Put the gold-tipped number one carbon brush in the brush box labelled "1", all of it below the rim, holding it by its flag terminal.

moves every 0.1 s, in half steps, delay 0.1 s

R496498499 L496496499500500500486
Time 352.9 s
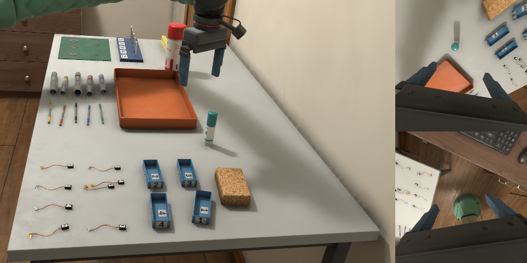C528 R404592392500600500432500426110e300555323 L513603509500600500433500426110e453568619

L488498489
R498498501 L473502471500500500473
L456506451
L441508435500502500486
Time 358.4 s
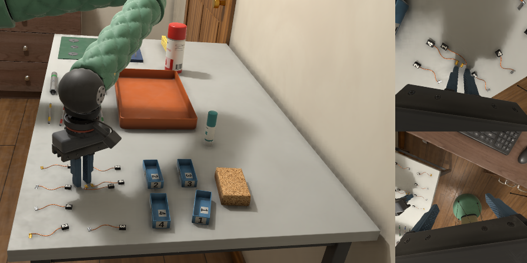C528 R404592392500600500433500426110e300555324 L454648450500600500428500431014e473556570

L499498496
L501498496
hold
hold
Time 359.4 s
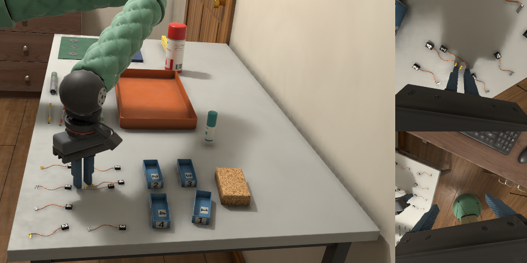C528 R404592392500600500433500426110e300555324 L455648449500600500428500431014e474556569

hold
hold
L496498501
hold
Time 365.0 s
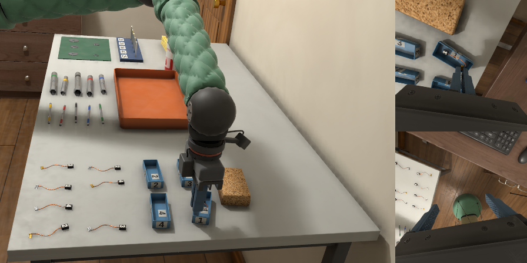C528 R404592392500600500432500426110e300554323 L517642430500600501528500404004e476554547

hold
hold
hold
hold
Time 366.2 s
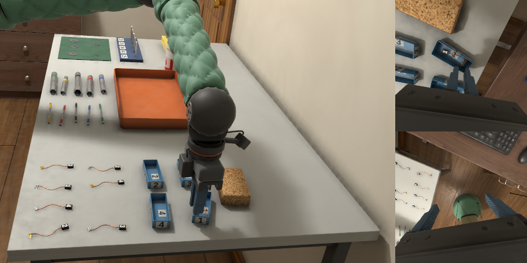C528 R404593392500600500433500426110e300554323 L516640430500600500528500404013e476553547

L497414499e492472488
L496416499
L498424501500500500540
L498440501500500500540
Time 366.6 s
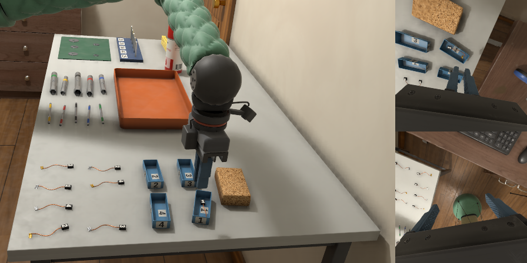C528 R404592392500600500432500426110e300555324 L516623429500600500528500404013e474546548

L498458501500500500540
L497480499500500500527
hold
hold
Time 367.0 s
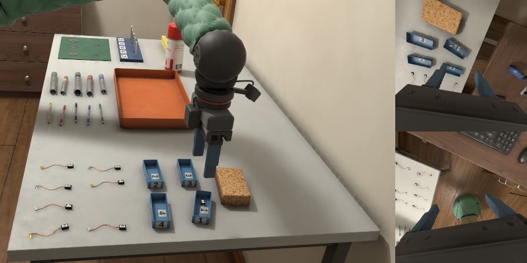C528 R404592392500600500433500426110e300555324 L517615430500600500528500404066e473544549

L496496501
hold
hold
hold
hold
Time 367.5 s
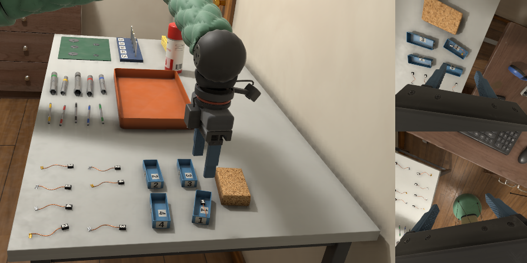C528 R404592392500600500433500426110e300555324 L516615430500600500528500404066e473544549

hold
hold
hold
hold
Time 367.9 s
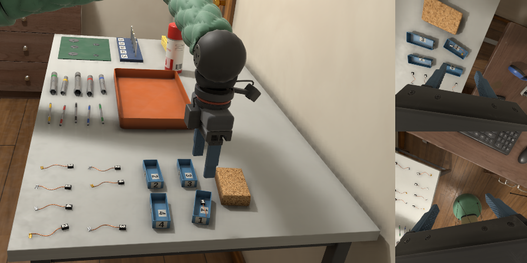C528 R404592392500600500433500426110e300555324 L516615430500600500528500404066e473544549

hold
hold
hold
hold
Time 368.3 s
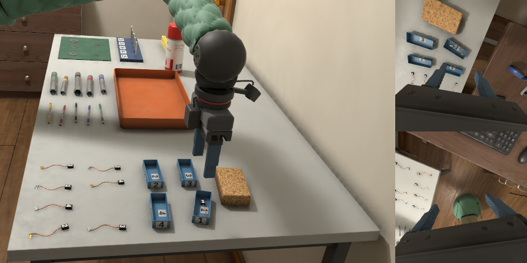C528 R404592392500600500433500426110e300555324 L516615430500600500528500404066e473544549

done
